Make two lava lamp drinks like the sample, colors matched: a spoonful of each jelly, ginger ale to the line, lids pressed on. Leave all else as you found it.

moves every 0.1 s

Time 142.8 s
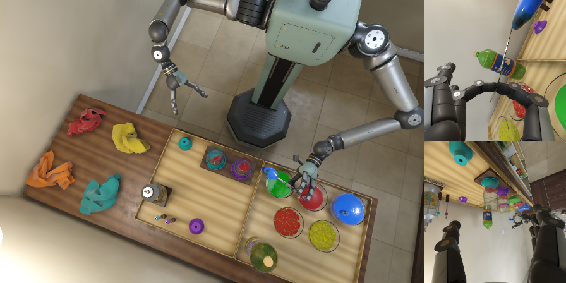C575 R474737359546561435582500557126t500424645i523574647m500574647r477574647e462705478 L581751263436503423475594525000t500509627i523423645m500496628r477423645e698720334

L441487511499510498500
L445484511496510495500e469498481
L460475509487507486500
L477466507477504477500
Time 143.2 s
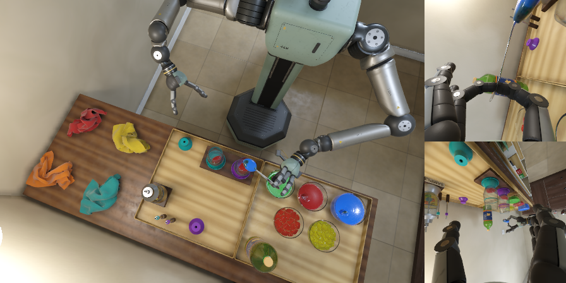C575 R473737359546561435582500557126t500424645i523574647m500574647r477574647e462705478 L559743268428504431492599513000t500509627i523423645m500496628r477423645e686719326

L485459510470503471500
L486458514466503468500e493472489
L482465519464503467500e486472487
L476472524464503466500e479475486
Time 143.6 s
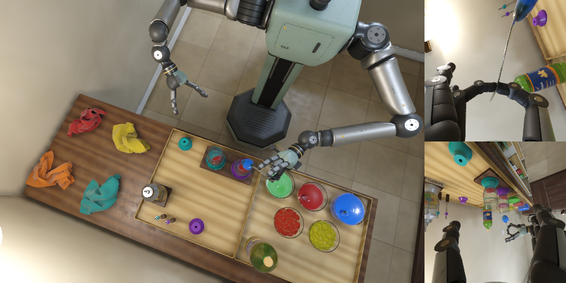C575 R474737359546561435582500557126t500424645i523574647m500574647r477574647e462706478 L552727275426502432537585462000t500509627i523423645m500496628r477423645e682708322

L471482528466503466500e474480487
L468489532467504466500e468482486
L467496533467503467500e461482487
L468501533468502467500e456481489
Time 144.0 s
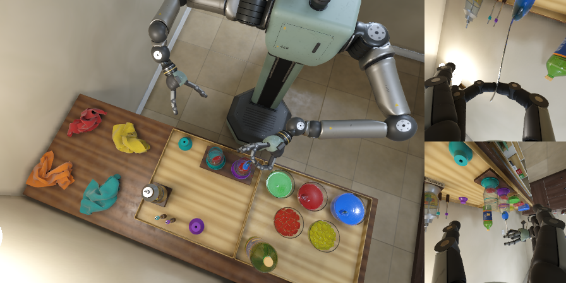C575 R474737359546561435582500557126t500424645i523574647m500574647r477574647e462706478 L537724289425504434564529429000t500509627i523423645m500496628r477423645e668699316

L469507530470501468500e452482491
L471510529472500469500e448480494
L479512523478500475500e456483498
L487514515485500484500e466491500
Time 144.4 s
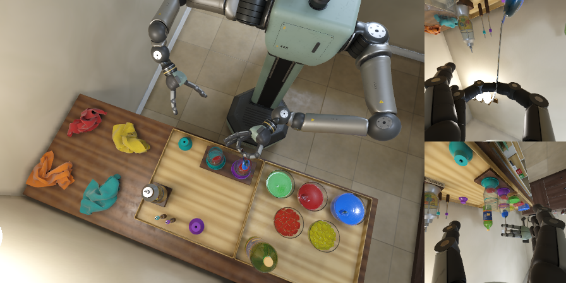C575 R473737359546561435582500557126t500424645i523574647m500574647r477574647e462705478 L526728299427509432564475427000t500509627i523423645m500496628r477423645e648691314

L495535508492500492500e468510501
L502543505497500498500e481537502
L510475508495502506500e507511500
L515405511491503511500e525467498
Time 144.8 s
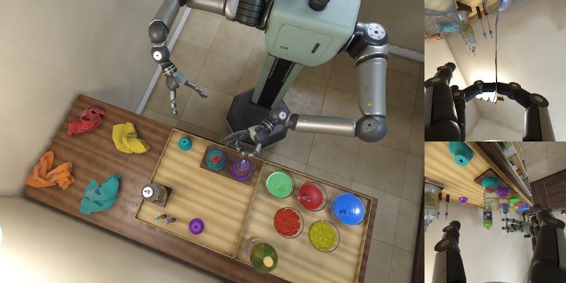C575 R473737359546561435582500557126t500424645i523574647m500574647r477574647e462706478 L527727302426501433564470429000t500509627i523423645m500496628r477423645e642696315

Re499499499 L506466505497501503500e508487499
L494570496506498493500e484537501
L497529497502499498500e491516502
L508430506494503507500e517465499
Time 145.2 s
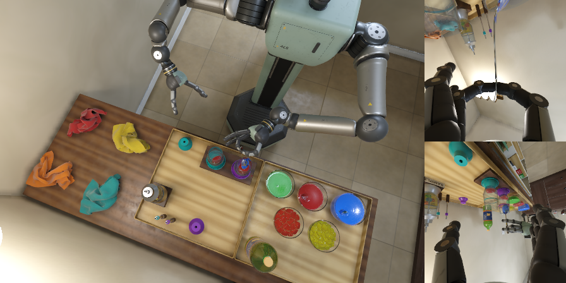C575 R473738359546561435582500557126t500424645i523574647m500574647r477574647e462706478 L527727302426501433564470429000t500509627i523423645m500496628r477423645e642697315

L505470504498501502500e508484499
L496573497506497493500e483539503
L492566493507497492500e489536501
L494490495e513499499
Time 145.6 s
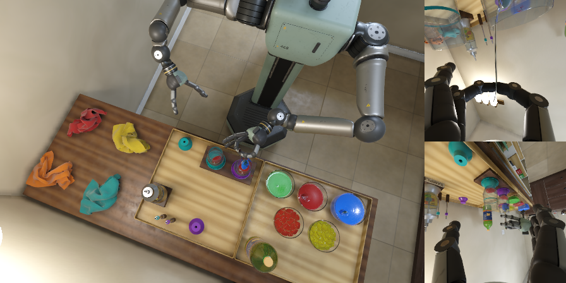C575 R474737359546561435582500557126t500424645i523574647m500574647r477574647e462706478 L525736300427508432563469429000t500509627i523423645m500496628r477423645e641700315

L499462499
L504482503
hold
hold
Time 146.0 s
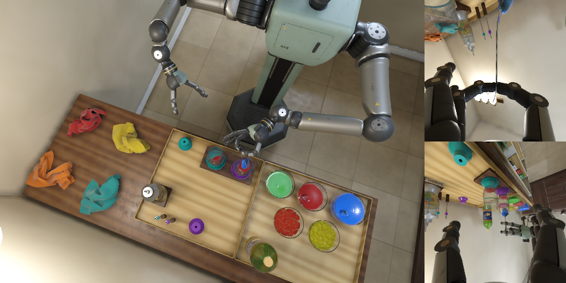C575 R474737359546561435582500557126t500424645i523574647m500574647r477574647e462706478 L526729301427509432563469429000t500509627i523423645m500496628r477423645e646696315

hold
hold
hold
hold
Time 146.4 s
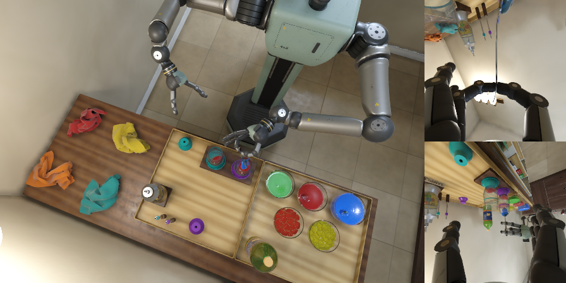C575 R474737359546561435582500557126t500424645i523574647m500574647r477574647e462706478 L525729300427509432563469429000t500509627i523423645m500496628r477423645e646696315

L502499501
L502500501
hold
hold
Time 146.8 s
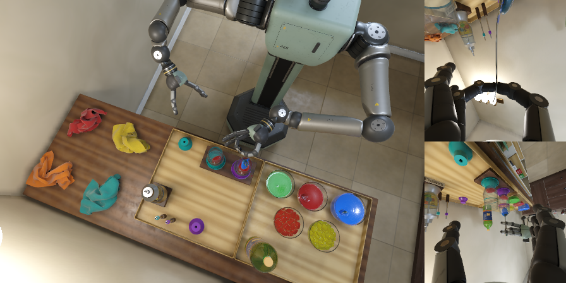C575 R474737359546561435582500557126t500424645i523574647m500574647r477574647e462706478 L525729300427509432563469429000t500509627i523423645m500496628r477423645e646696315

hold
hold
hold
hold
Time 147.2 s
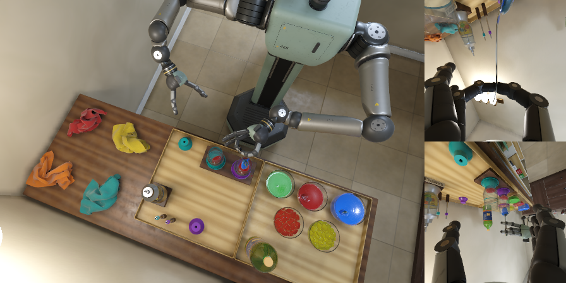C575 R474737359546561435582500557126t500424645i523574647m500574647r477574647e462706478 L525729300427509432563469429000t500509627i523423645m500496628r477423645e646696315

hold
hold
hold
hold
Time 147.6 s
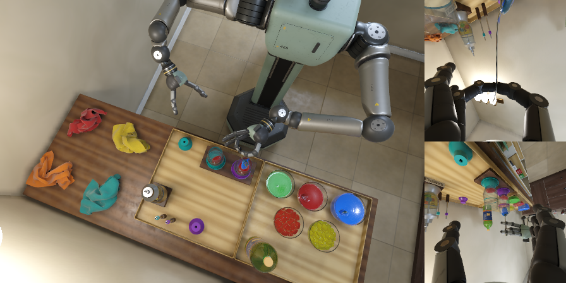C575 R474737359546561435582500557126t500424645i523574647m500574647r477574647e462706478 L525729300427509432563469429000t500509627i523423645m500496628r477423645e646696315

L502529502498500499500
L504543503496500500500e478526504
L509474508492502505500
L513406511491504510500e523463497
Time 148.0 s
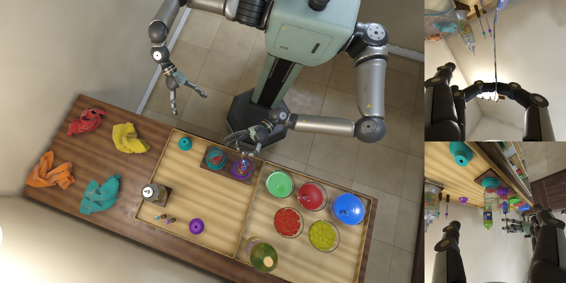C575 R473737359546561435582500557126t500424645i523574647m500574647r477574647e462706478 L527726302426500433563467430000t500509627i523423645m500496628r477423645e642699315

L506475504498501502500e507490498
L496570496505497494500e482535504
L498522499501499499500e491512502
L507427506494503507500e518465498
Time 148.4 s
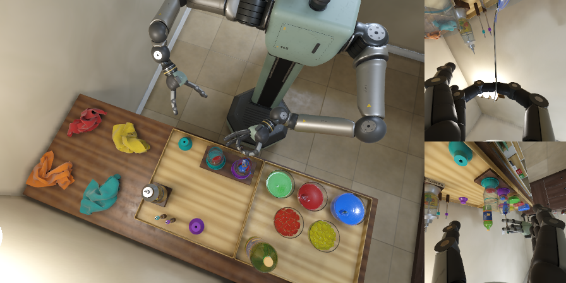C575 R473737359546561435582500557126t500424645i523574647m500574647r477574647e462706478 L527725302426499433564467430000t500509627i523423645m500496628r477423645e642699315

L504478503499501501500e508489498
L497572497506497493500e482536503
L500520500501499499500e492511502
L508427507494503507500e518466498
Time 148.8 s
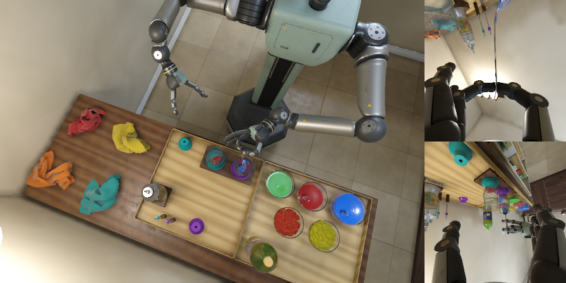C575 R473737359546561435582500557126t500424645i523574647m500574647r477574647e462706478 L527726302426499433564467430000t500509627i523423645m500496628r477423645e642699315

L503481504499501501500e506491499
L495575495506497492500e484536504
L492559493506497492500
L495483496
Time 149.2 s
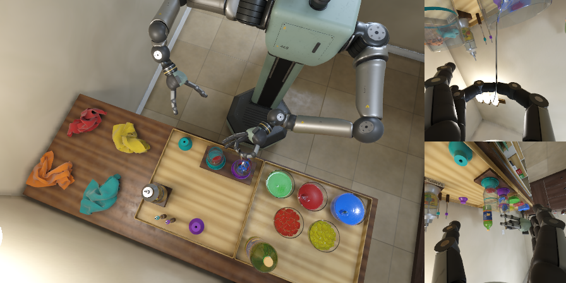C575 R473737359546561435582500557126t500424645i523574647m500574647r477574647e462706478 L525736300427507432563466430000t500509627i523423645m500496628r477423645e642702316

L500463500
L504484503
hold
hold
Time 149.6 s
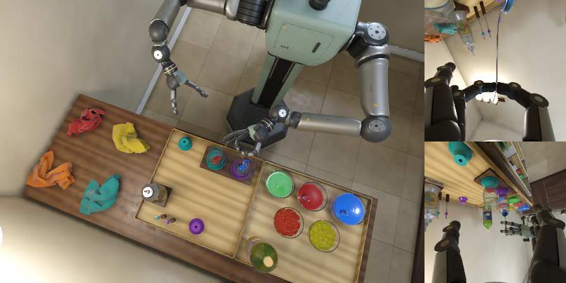C575 R474737359546561435582500557126t500424645i523574647m500574647r477574647e462706478 L526729301427507432563466430000t500509627i523423645m500496628r477423645e646698315

hold
hold
L502499501
hold
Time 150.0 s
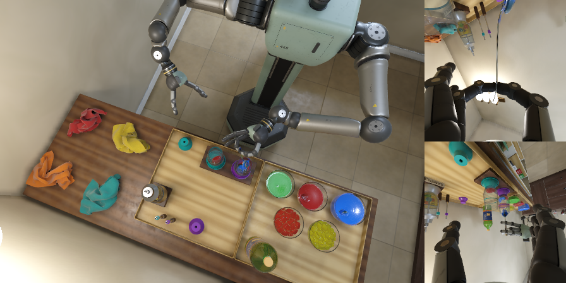C575 R474737359546561435582500557126t500424645i523574647m500574647r477574647e462705478 L525729300427507432563466430000t500509627i523423645m500496628r477423645e646698315

hold
hold
hold
hold
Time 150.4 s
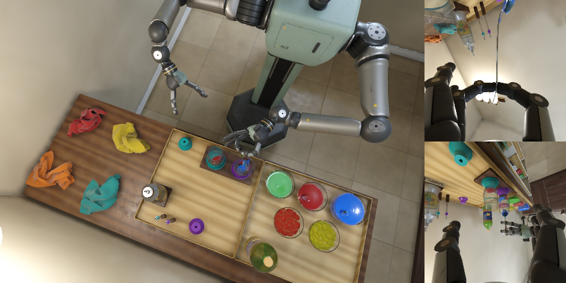C575 R474737359546561435582500557126t500424645i523574647m500574647r477574647e462705478 L525729300427507432563466430000t500509627i523423645m500496628r477423645e646698315

hold
L507494496506500507500
L514489489513500514500
L525486480523500524500t500481486m500530471e544515504
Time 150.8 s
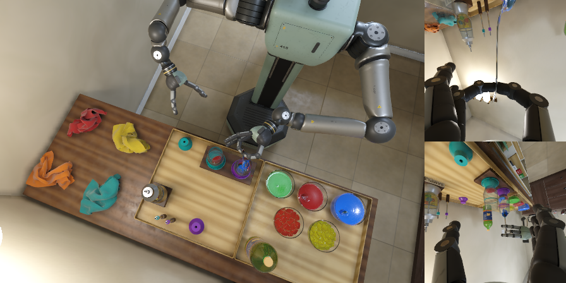C575 R473737359546561435582500557126t500424645i523574647m500574647r477574647e462705478 L529726297426507433566486426000t500509627i523423645m500496628r477423645e652701315

L533485473530500532500e553516509
L538488469533499535500e551519512
L539493467534498536500e547517515
L537501468535498536500e538516515
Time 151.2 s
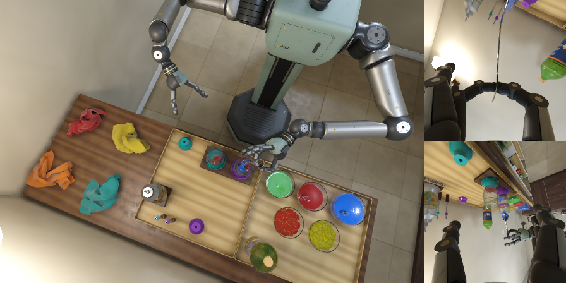C575 R474737359546561435582500557126t500424645i523574647m500574647r477574647e462706478 L544722282425503434557555439000t500509627i523423645m500496628r477423645e674708319

L534509470535497536500e531516515
L531520473536497536500e522519514
L527528477536497536500e515521513
L521537483537497535500e509525513
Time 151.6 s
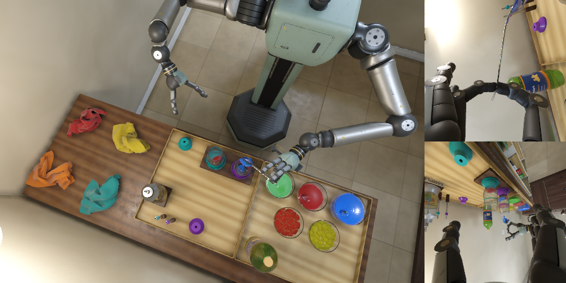C575 R474737359546561435582500557126t500424645i523574647m500574647r477574647e462706478 L556732271427502432517597485000t500509627i523423645m500496628r477423645e685716325

L517542488537497534500e505527513
L521540492531496529500e507523513
L531532494523494522500e513515514
L546521492513492512500e523505516
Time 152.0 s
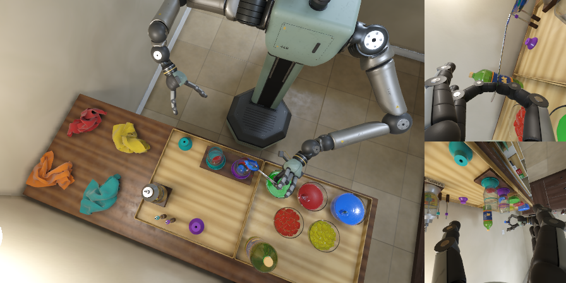C575 R474737359546561435582500557126t500424645i523574647m500574647r477574647e462706478 L564747267430505429483596524000t500509627i523423645m500496628r477423645e689725331

L558512490505490505500e530496518
L564508489502489501500e531493519
L564507488501489500500e530490519
L565507488501488500500e528489519
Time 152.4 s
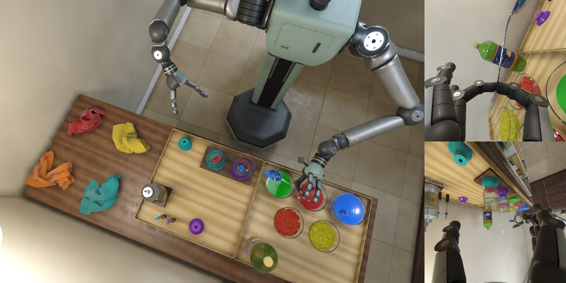C575 R474737359546561435582500557126t500424645i523574647m500574647r477574647e462706478 L591752261441507419475593526000t500509627i523423645m500496628r477423645e703723339

L563507488501489500500e525488518
L564508488501489500500e523488518
L565507488501488500500e520488517
L565507488501488500500e518487516
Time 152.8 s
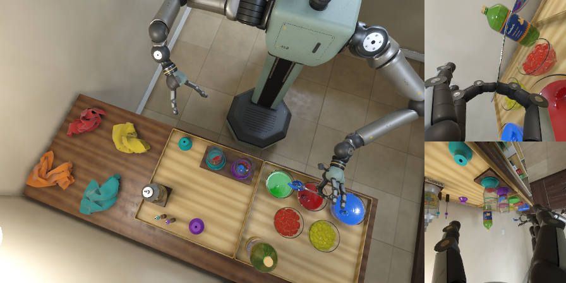C575 R474737359546561435582500557126t500424645i523574647m500574647r477574647e462706478 L622756254457508410471593523000t500509627i523423645m500496628r477423645e714717347

L565507487501488500500
L563507488501489500500
L563508488501489500500
L563507488501488500500
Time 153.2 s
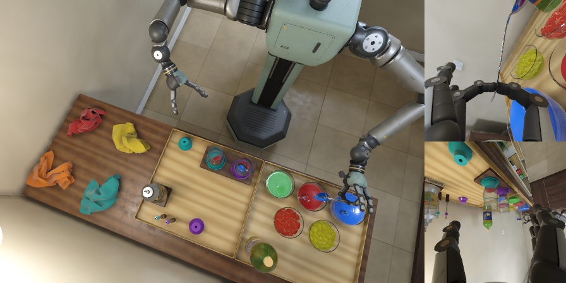C575 R474737359546561435582500557126t500424645i523574647m500574647r477574647e462705478 L650760247473510404468593519000t500509627i523423645m500496628r477423645e720712353

L563507488501488500500
L563507488501489499500
L561507489503489499500
L552508492508491496500
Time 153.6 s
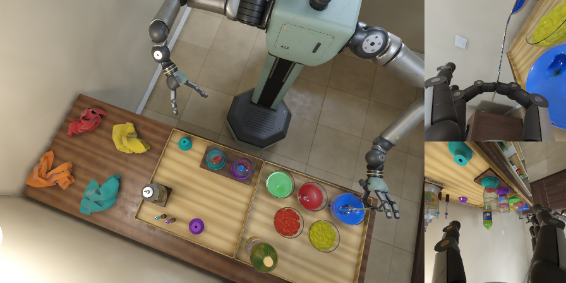C575 R474737359546561435582500557126t500424645i523574647m500574647r477574647e462705478 L676763241489514402466593517000t500509627i523423645m500496628r477423645e724708358

L540510495515493493500
L526509498521496490500
L515509501525498488500
L509506502522499489500
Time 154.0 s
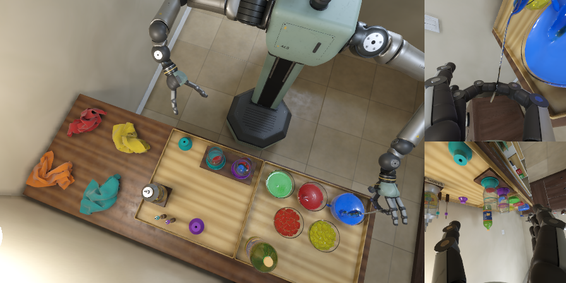C575 R474737359546561435582500557126t500424645i523574647m500574647r477574647e462705478 L686768240498543410480588543000t500509627i523423645m500496628r477423645e727701361

L506505502517499491500
L504503502511500495500
L501501501505500498500
hold
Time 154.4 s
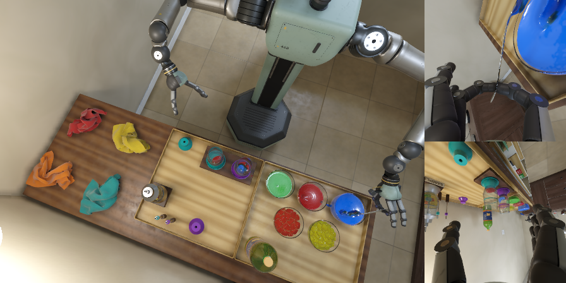C575 R474737359546561435582500557126t500424645i523574647m500574647r477574647e462705478 L688770240502555416486583554000t500509627i523423645m500496628r477423645e727699360

L500499501
hold
hold
hold
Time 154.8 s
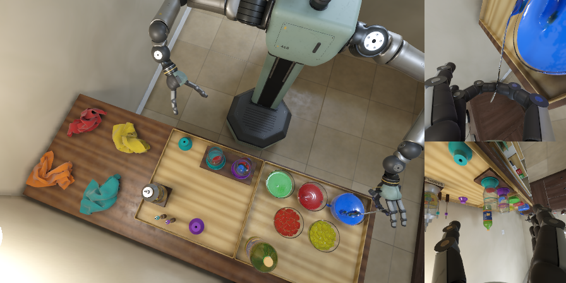C575 R474737359546561435582500557126t500424645i523574647m500574647r477574647e462705478 L688770240502555416486583554000t500509627i523423645m500496628r477423645e727700360

L499498501
hold
hold
hold
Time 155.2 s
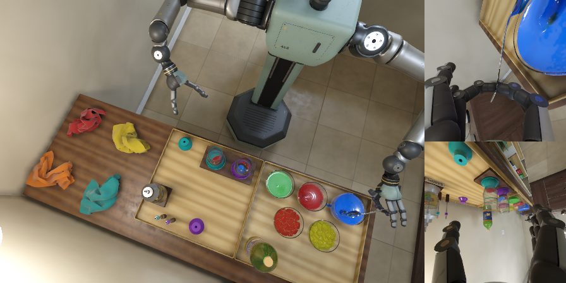C575 R474737359546561435582500557126t500424645i523574647m500574647r477574647e462705478 L688770240502555416486583554000t500509627i523423645m500496628r477423645e727700360

hold
L502496501498501495500
L504492501496503489500
L505487502493505481500
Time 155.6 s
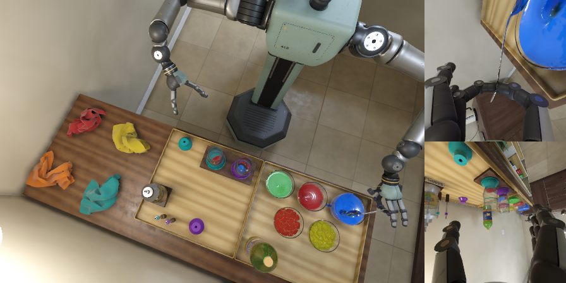C575 R474737359546561435582500557126t500424645i523574647m500574647r477574647e462705478 L689767240506550414497586550000t500509627i523423645m500496628r477423645e727699360

L505484502490506474500
L503484503489506470500
L500485504488507470500
L497489506489507471500
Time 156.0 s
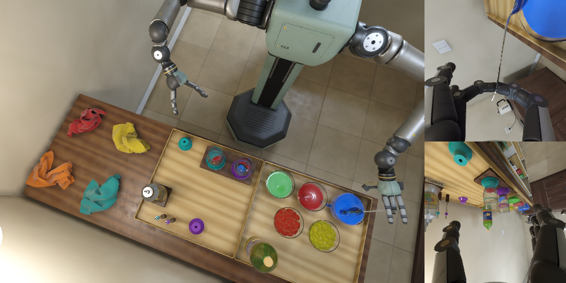C575 R474737359546561435582500557126t500424645i523574647m500574647r477574647e462705478 L690761240514530406539586533000t500509627i523423645m500496628r477423645e727701361

L495493507490506472500e494512491
L494503506492504477500e491515488
L495511504495502484500e489518485
L495521503498501489500
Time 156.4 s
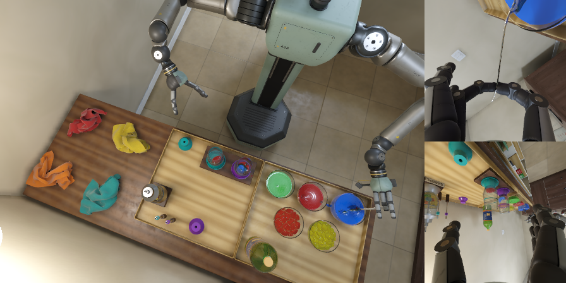C575 R474737359546561435582500557126t500424645i523574647m500574647r477574647e462706478 L687763243516516403565573523000t500509627i523423645m500496628r477423645e724707357

L496522501499500493500
L496521500499500499500
L496517498499500504500
L496514497500500509500
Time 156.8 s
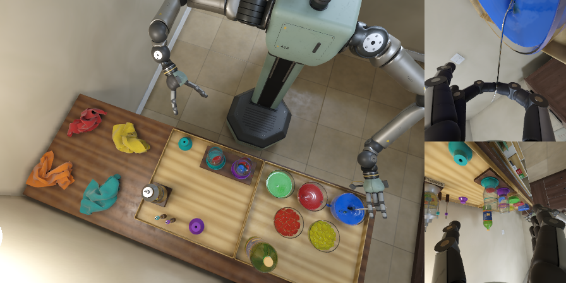C575 R474737359546561435582500557126t500424645i523574647m500574647r477574647e462705478 L685772242516515402564573522000t500509627i523423645m500496628r477423645e720713353

L496512497500500511500
L496509497500500511500
L495508497500500510500
L495507497500500509500
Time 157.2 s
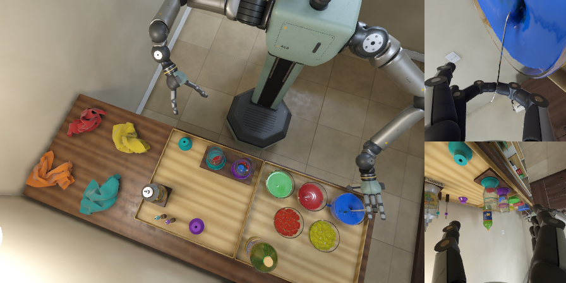C575 R474737359546561435582500557126t500424645i523574647m500574647r477574647e462705478 L683777240514518403552582523000t500509627i523423645m500496628r477423645e718715352

L495507497500500509500
L495505498500500509500
L497505498500500508500
L499503499500500508500
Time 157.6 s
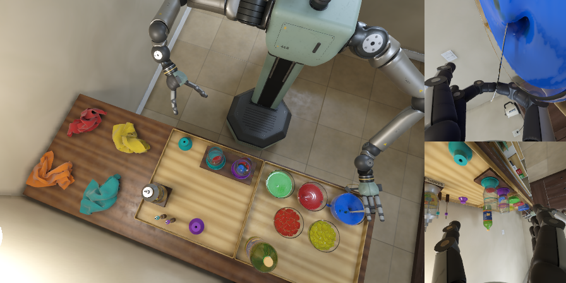C575 R474737359546561435582500557126t500424645i523574647m500574647r477574647e462705478 L682780239511520403541588523000t500509627i523423645m500496628r477423645e717717351

L501501499500500509500
L503499500500500510500
L504498500500500510500
L504498501500500510500
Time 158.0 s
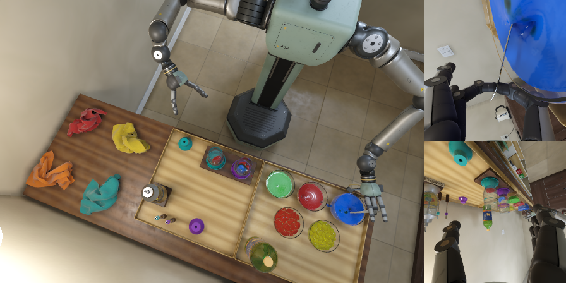C575 R474737359546561435582500557126t500424645i523574647m500574647r477574647e462705478 L682780238508522403528593523000t500509627i523423645m500496628r477423645e719716352

L505498501500500511500
L507498501500500512500
L507498501500501512500
L508495502498501514500
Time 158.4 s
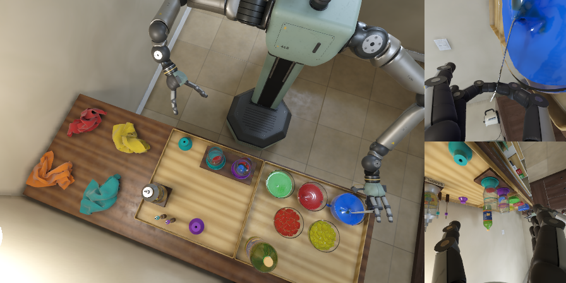C575 R474737359546561435582500557126t500424645i523574647m500574647r477574647e462705478 L685779238503523403512596524000t500509627i523423645m500496628r477423645e721714354

L510493502496501517500
L511491503494501519500
L511488503492501520500
L511485503489501520500
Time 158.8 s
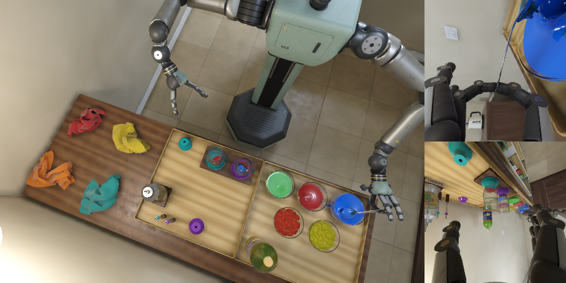C575 R474737359546561435582500557126t500424645i523574647m500574647r477574647e462705478 L689775239497514401484598515000t500509627i523423645m500496628r477423645e722713357

L509483503487501519500
L507485503489501516500
L504489502493501511500e497504496
L501494501496500505500
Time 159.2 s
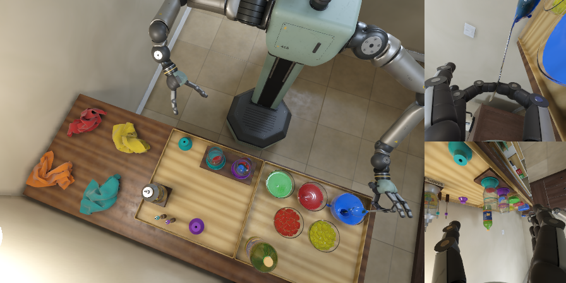C575 R474737359546561435582500557126t500424645i523574647m500574647r477574647e462705478 L692769239494500400465593503000t500509627i523423645m500496628r477423645e722715357

L500497500498500502500
hold
hold
hold
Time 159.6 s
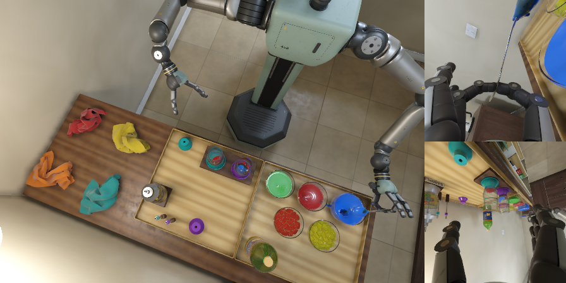C575 R474737359546561435582500557126t500424645i523574647m500574647r477574647e462706478 L692769239494499400464593502000t500509627i523423645m500496628r477423645e721715356

hold
L489497504500502500500
L474495506500504500500
L456492509500506500500
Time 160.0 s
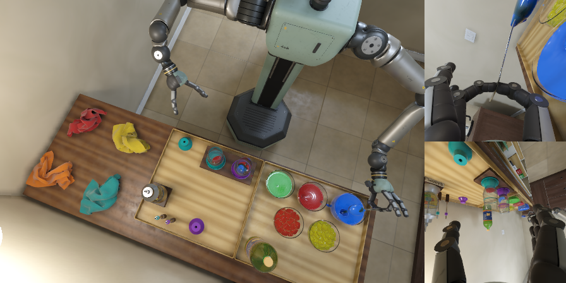C575 R474737359546561435582500557126t500424645i523574647m500574647r477574647e462706478 L684768241490500401464593503000t500509627i523423645m500496628r477423645e721715356

L442489512501509500500
L435488514501510500500
L434488514500511500500
L433489514500511500500e491505489
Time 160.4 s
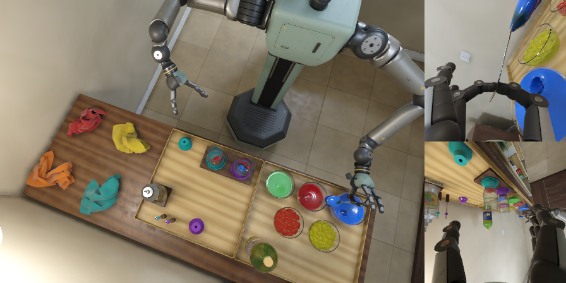C575 R474737359546561435582500557126t500424645i523574647m500574647r477574647e462706478 L656764247475501403466594509000t500509627i523423645m500496628r477423645e720716355

L433489514500511500500
L435488513501511500500
L434489514501511500500
L435488514500511500500
